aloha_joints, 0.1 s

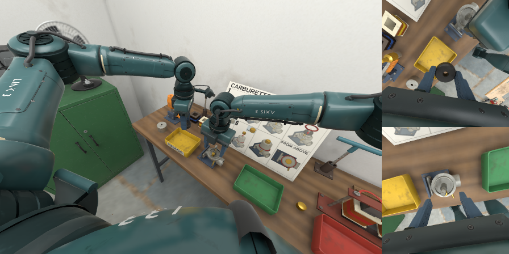R joints 97 4 -107 85 -81 74 -82, 436 46 113, 1 0 -100, -33 -94 0, 61. L joints 110 40 -112 99 104 -79 -27, 471 180 186, 0 0 -100, -99 -13 0, 42. Torso joints 411. Base. Camera 108 28 525, 69 25 -68, 33 -94 0
[1.920, 0.694, -1.949, 1.736, 1.816, -1.382, -0.468, 0.38, 1.701, 0.077, -1.873, 1.492, -1.418, 1.290, -1.433, 0.56, 0.411, 0.000, 0.000, 0.000]

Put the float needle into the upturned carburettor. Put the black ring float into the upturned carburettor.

[1.908, 0.558, -1.931, 1.727, 1.834, -1.353, -0.345, 0.35, 1.784, 0.119, -1.840, 1.541, -1.350, 1.337, -1.438, 0.75, 0.411, 0.000, 0.000, 0.000]
